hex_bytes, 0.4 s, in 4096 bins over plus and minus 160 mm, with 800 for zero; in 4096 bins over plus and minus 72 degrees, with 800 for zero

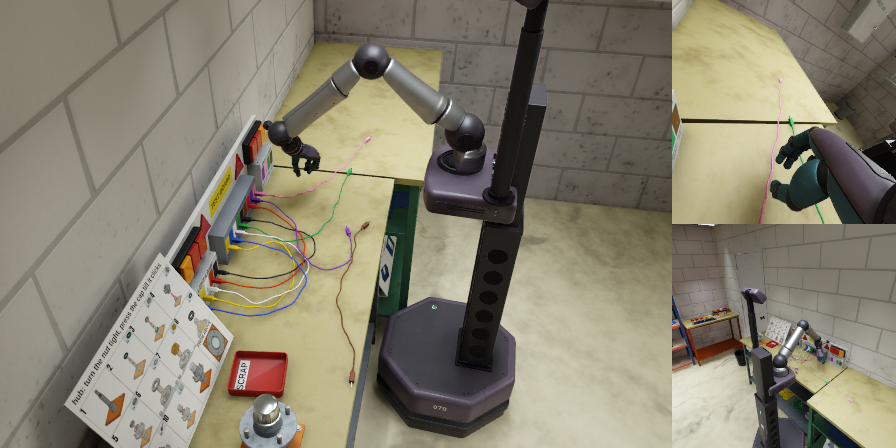R -107 1113 1693, -9 99 9, 75 0 66, 23, tips 15 28 124, 24 65 125, 6 66 125, -10 40 66, -21 39 59. Base. Camera 2070, 0 62 78, 100 0 0

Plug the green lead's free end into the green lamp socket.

84ED358367937EEB7EC24800800800800800800800800800800800800800800800800800800
